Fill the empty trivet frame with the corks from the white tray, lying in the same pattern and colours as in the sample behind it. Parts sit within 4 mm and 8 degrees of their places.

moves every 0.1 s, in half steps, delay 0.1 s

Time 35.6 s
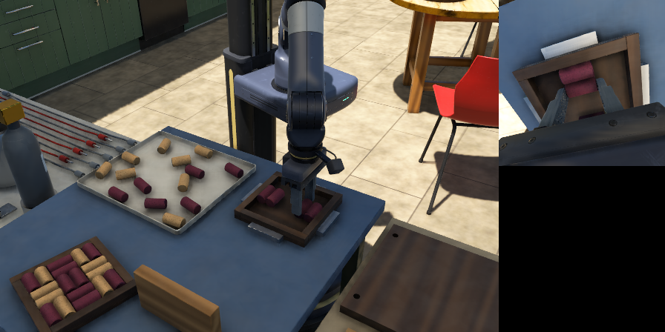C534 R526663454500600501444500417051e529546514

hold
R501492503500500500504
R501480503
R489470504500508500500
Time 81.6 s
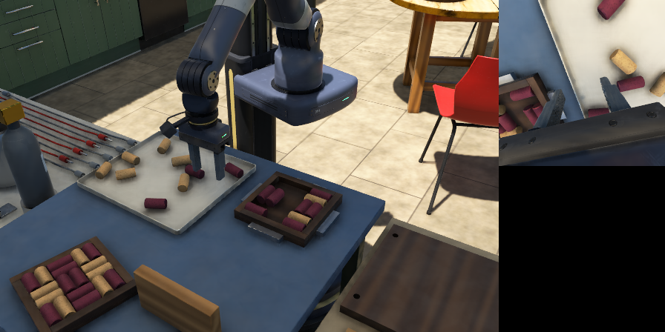C534 R472652473501600500418501557058e502538529

R416498560499502502500
R417498561
R418500559
R418502559502502501500
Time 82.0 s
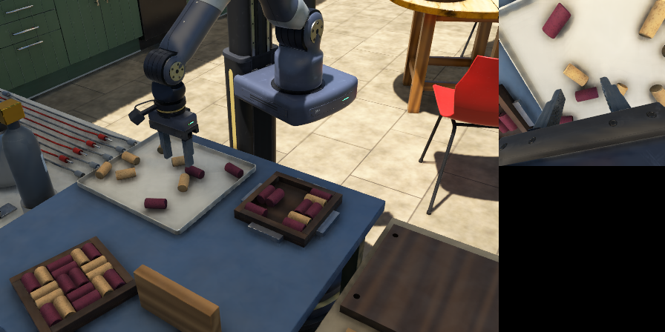C534 R453652486501600500418501558058e494538536

R416504560
R418506559
R419508558
R419512558
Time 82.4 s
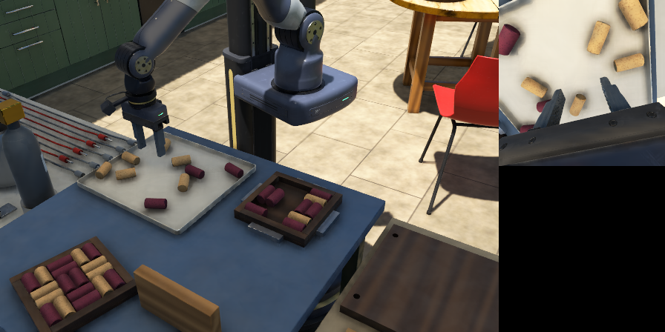C534 R435653499501600500419501558058e484541542

R429516552499502502500
R452520536
R474514520
R492506507502500501500
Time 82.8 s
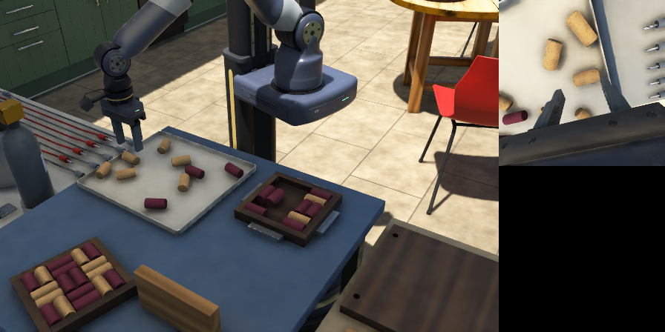C534 R420656510501600500419501559058e475545546

hold
hold
hold
hold
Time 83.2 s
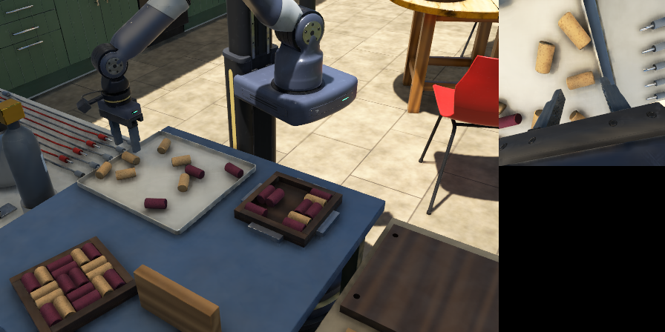C534 R418657511501600500419501559058e474546546

R503498499
R504498497
hold
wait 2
R504518502
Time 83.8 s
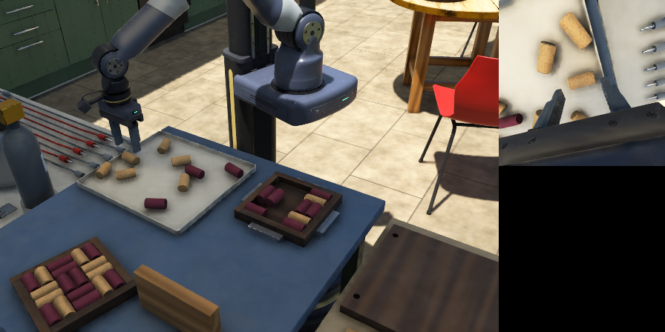C534 R419657510501600500419500559058e474546546

R504536502500502500500
R504534502
R502520501
hold
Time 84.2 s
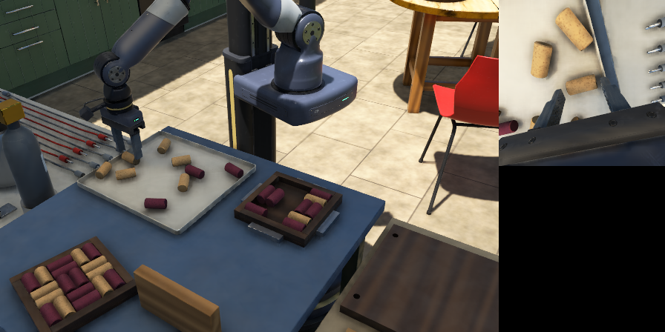C534 R419663510501600501420501560058e472549545

hold
R502498501500500500485
hold
hold
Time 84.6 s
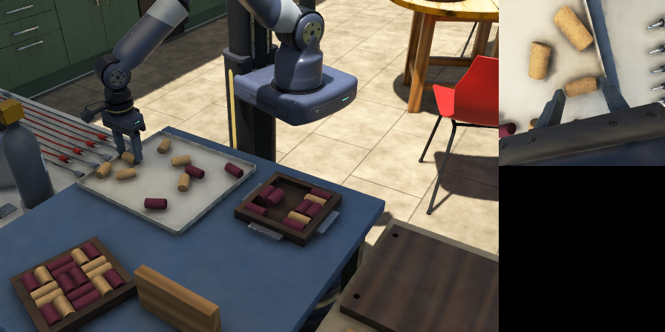C534 R419664510501600501420501560052e472550545

hold
hold
R502498501499500502495
hold
hold
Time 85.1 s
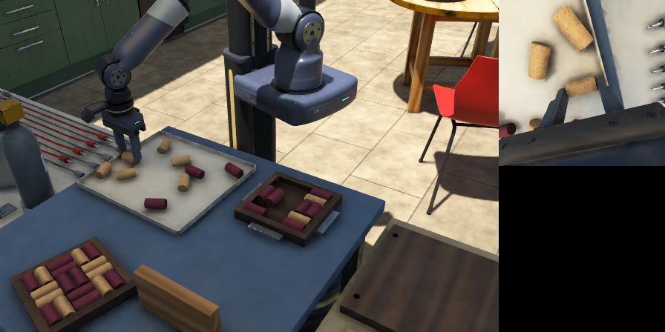C534 R419664511501600500420500560047e472549545

hold
R503482499
R505464498
R519454489
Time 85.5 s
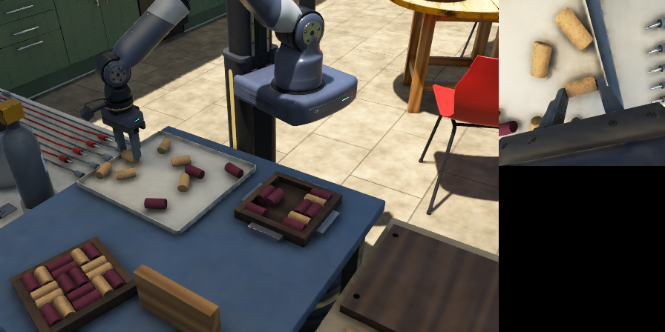C534 R419662510500600500420500560047e473549545

R538452479
R561458464501498498500
R580466453
R588476446500498500500
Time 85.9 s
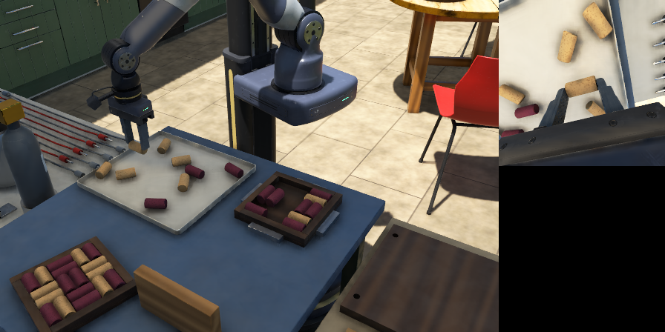C534 R429652504501600500419500559047e480542545

R588484446
R588488446
R590492447
R591494445498498499500
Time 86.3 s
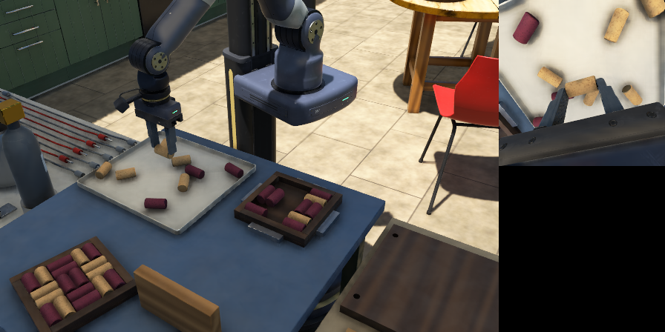C534 R448649492500600501419500559047e491537540

R591498445
R590500447501498498500
R588500446
R589502444
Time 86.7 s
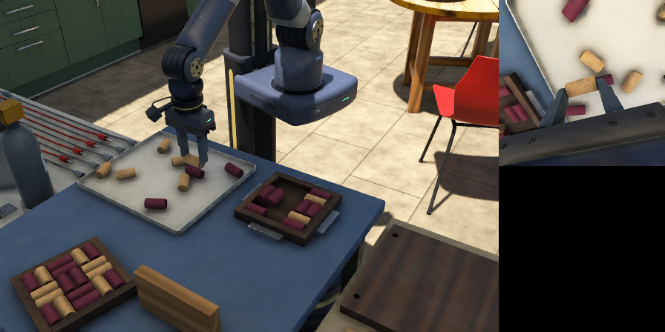C534 R468649480501600501418500557047e501535535

R588504446498498499500
R590506447
R590508447
R586514449500498500500
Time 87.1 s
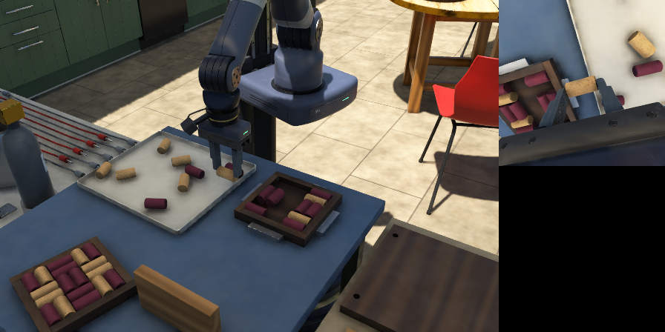C534 R487650468500600500418500557047e510536529

R582518449
R565520461499498497500
R540520478
R518512491
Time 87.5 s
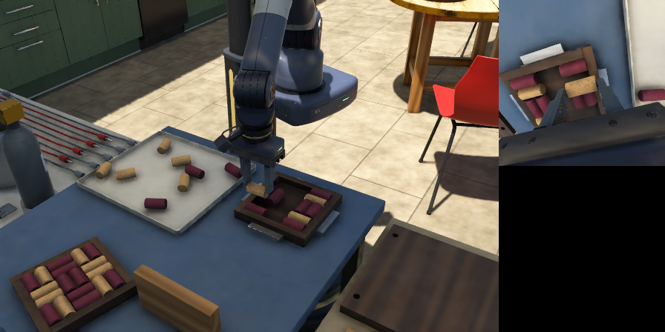C534 R503654458501600501417500556047e517540521

hold
R500498500
hold
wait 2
R498498504
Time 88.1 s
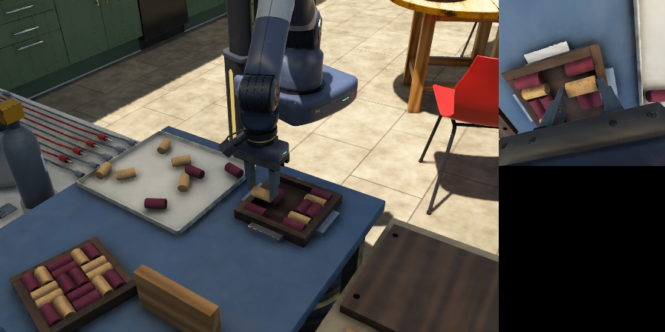C534 R504655457501600500417501556047e518541520

hold
R498498504
hold
hold
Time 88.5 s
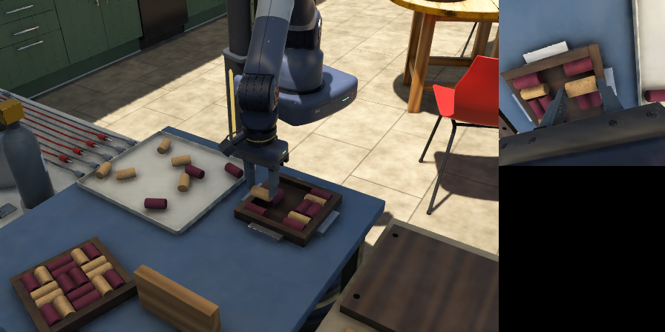C534 R504655458501600500417501555047e518541520

hold
R500514500
R502528501
R502532501
R501530503
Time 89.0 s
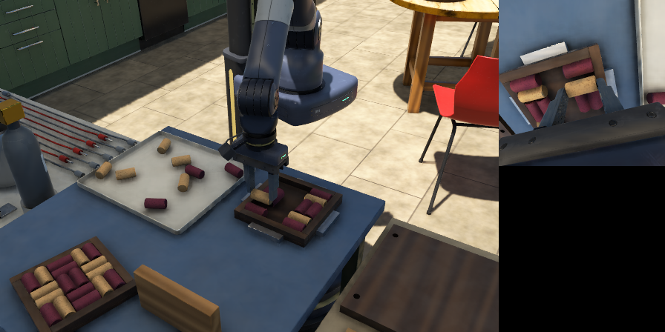C534 R504658458501600500417501555047e518543519

R499520502499500502500
R498512504
hold
R499502502
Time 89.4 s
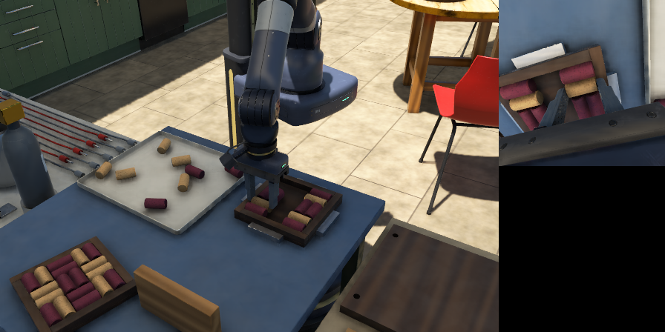C534 R504663458501600500417500555047e517545517

hold
hold
R500500500
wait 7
R499498502500500500510
R499498502500500500507
hold
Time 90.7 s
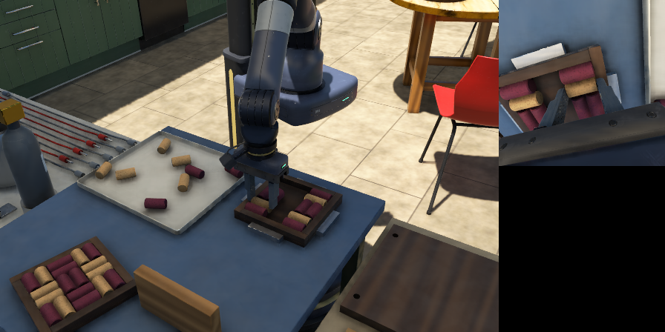C534 R504663458501600500417500555049e517545517

R502500501
R502498501500500500504
R501488503
R497474505
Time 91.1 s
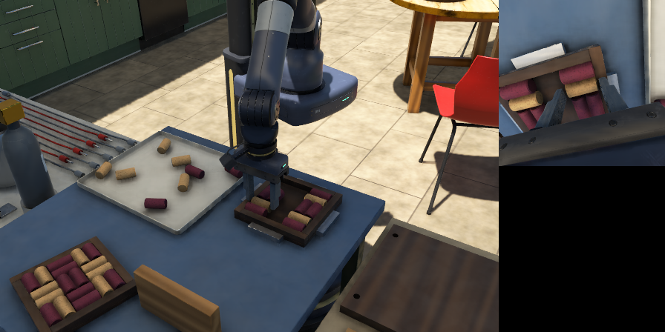C534 R504663458501600501417500555058e517545517

R493462519500504500500
R484456537500508500500
R473462562500512500500
R466474581500512500500
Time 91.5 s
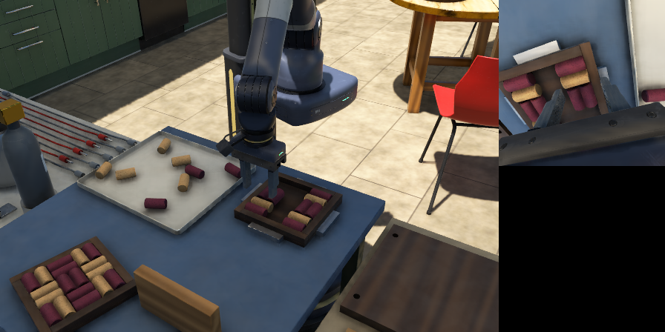C534 R502656462501600500418500558058e517540522

R462486588500512500500
R460496587500512500500
R459508589500512500500
R463518582502512501500
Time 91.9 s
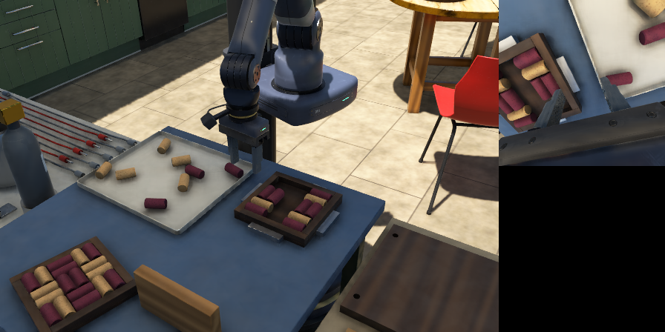C534 R494652480501600500424501565058e514531534

R475524559502510501500
R486526533502508501500
R495516515
hold
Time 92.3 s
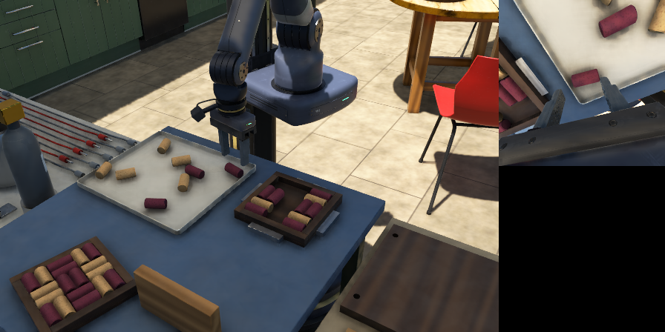C534 R488657493501600500430501571058e510530537

R502498501500500500500
hold
R499504502
R495518502
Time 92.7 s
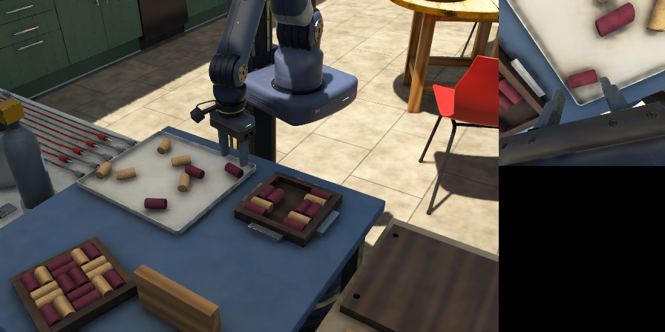C534 R488658494501600500430500571058e509530537

R495530502
R497528501
R500518500
R500508500
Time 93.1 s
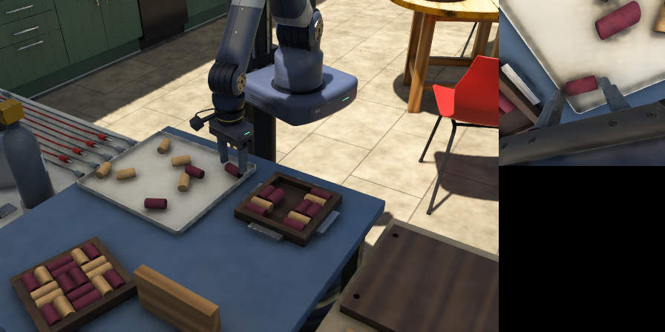C534 R487663494501600501430500571058e507533534

hold
hold
R501498503500500500485
hold
R500500500
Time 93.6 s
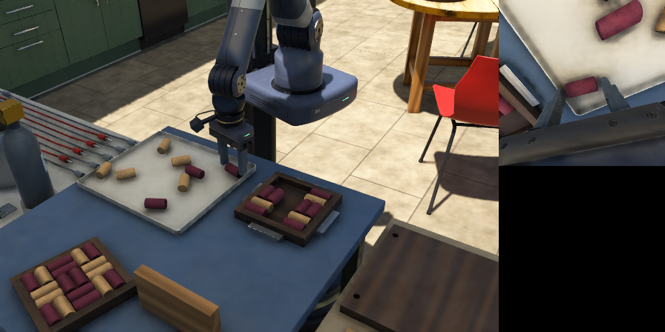C534 R487664494501600500430500571053e507533533

hold
hold
R500500500500500500495
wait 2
R502482501
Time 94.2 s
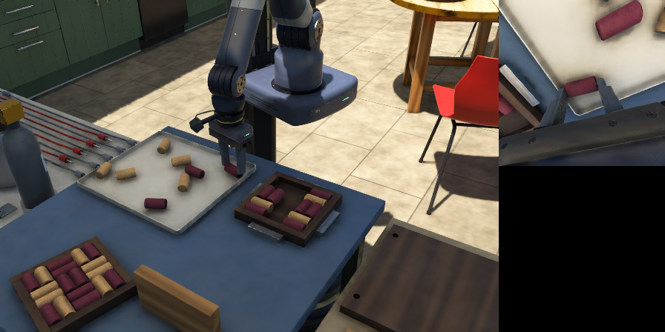C534 R487664494501600501430500571047e507533533

R502464501
R511450496500496500500
R521446490500492500500
R545450478500490500500
